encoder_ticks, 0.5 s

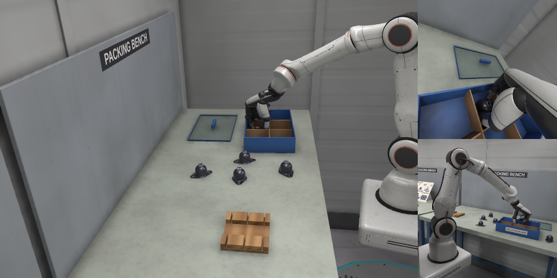R joints 20 6 114 -24 28 17, 609 -204 31, 0 0 -100, 86 -52 0, 24, tips 21 35 176, 21 96 178, 9 64 89, -15 60 79, -31 60 72. Torso joints 375. Base. Camera 218 1177 655, 37 -83 -42, -92 -38 -6
2275,2113,3347,1779,2368,2240,24,21,35,176,21,96,178,9,64,89,-15,60,79,-31,60,72,375,0,0,2048

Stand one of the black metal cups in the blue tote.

2272,2075,3292,1792,2477,2164,25,21,34,176,21,98,178,9,63,92,-15,61,81,-31,58,74,375,0,0,2048
